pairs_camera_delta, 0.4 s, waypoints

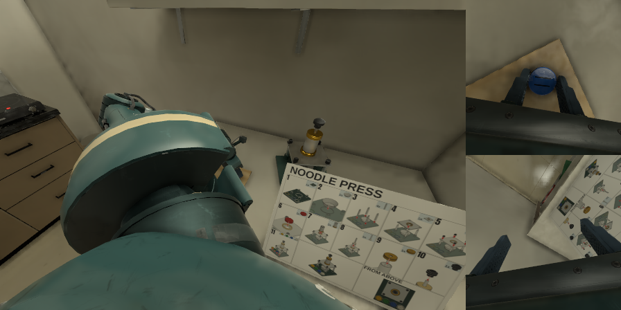R 382 181 139, 0 75 66, -40 -61 69, 110. L 22 72 760, 32 61 73, 43 59 -68, 42. Base. Head 66 42. Camera 587, 0 -75 -66

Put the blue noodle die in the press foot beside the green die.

R: position x=+0 y=+0 z=+0 | L: position x=+15 y=-57 z=-57 rotation rx=-0.2 ry=-0.8 rz=-0.6 grip=-10 | base forward=+0 left=+0 turn_left=+0.0
